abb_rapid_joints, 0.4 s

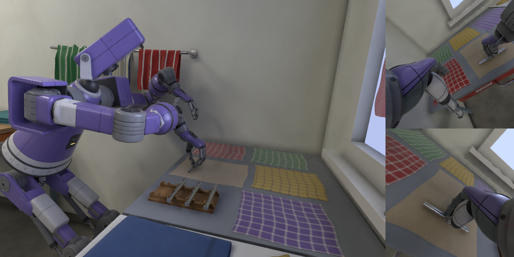R joints 121 4 -90 93 -132 90 -90, 543 118 801, 0 1 -100, 100 -1 0, 2, tips 15 38 123, 21 55 125, 4 56 124, -13 54 121. L joints 49 79 23 134 81 -96 39, 415 328 954, 0 0 -100, -100 0 0, 96, tips 15 12 123, 21 -106 124, 4 -106 125, -13 -107 122. Torso joints 261. Base. Camera 778 -838 1157, -25 94 -21, 96 27 6
T_ROB_R: MoveAbsJ [121.1,3.9,-90.2,93.4,-132.5,89.6,-89.6], vmax, fine, tool0;
T_ROB_R: g_MoveTo 2.2;
T_ROB_R: Set_thumb [15.2,38.0,122.9];
T_ROB_R: Set_index [20.9,54.6,124.6];
T_ROB_R: Set_middle [3.9,55.9,124.1];
T_ROB_R: Set_ring [-12.8,53.7,121.2];
T_ROB_L: MoveAbsJ [48.7,78.5,22.9,133.9,80.8,-95.6,38.8], vmax, fine, tool0;
T_ROB_L: g_MoveTo 96.0;
T_ROB_L: Set_thumb [15.0,12.0,123.1];
T_ROB_L: Set_index [21.1,-105.7,124.2];
T_ROB_L: Set_middle [4.0,-106.2,125.3];
T_ROB_L: Set_ring [-12.6,-106.9,121.5];
Set_torso [260.8];
Set_base [0.0,0.0,0.0];

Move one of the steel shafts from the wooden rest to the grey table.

T_ROB_R: MoveAbsJ [120.8,3.8,-90.5,93.2,-132.6,89.4,-89.7], vmax, fine, tool0;
T_ROB_R: g_MoveTo 0.0;
T_ROB_R: Set_thumb [14.6,39.0,122.7];
T_ROB_R: Set_index [21.0,52.4,123.8];
T_ROB_R: Set_middle [3.9,55.1,123.8];
T_ROB_R: Set_ring [-12.6,53.6,121.7];
T_ROB_L: MoveAbsJ [48.7,78.5,22.8,133.8,80.8,-95.5,38.8], vmax, fine, tool0;
Set_base [-0.1,0.1,0.0];
